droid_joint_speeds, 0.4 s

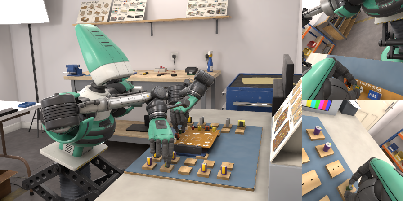R joints 141 56 -108 120 75 -108 117, 523 -260 887, 1 -2 -100, 49 -87 2, 6, tips 15 31 125, 16 62 126, 6 43 74, -10 40 66, -21 39 60. L joints 107 23 -66 83 121 -98 -65, 491 -5 917, 0 -2 -100, 68 74 -2, 1, tips 15 -35 124, 16 -57 125, 7 -45 63, -10 -43 56, -22 -42 51. Torso joints 96. Base. Camera 834 -1153 1282, -37 91 -20, 93 37 -3

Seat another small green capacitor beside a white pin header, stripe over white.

[0.00, 0.00, -0.01, 0.01, -0.03, 0.00, 0.01, 1.00, 0.000, 0.011, 0.000, 0.003, -0.017, 0.000, 0.000, 0.000, 0.000, 0.000, 0.000, 0.000, 0.000, 0.000, 0.000, -0.03, 0.02, -0.02, 0.03, -0.03, 0.04, 0.00, 1.00, 0.000, 0.000, 0.000, 0.000, 0.000, 0.000, 0.000, 0.000, 0.000, 0.000, 0.000, 0.000, 0.000, 0.000, 0.000, 0.000, 0.000, 0.000, 0.000]
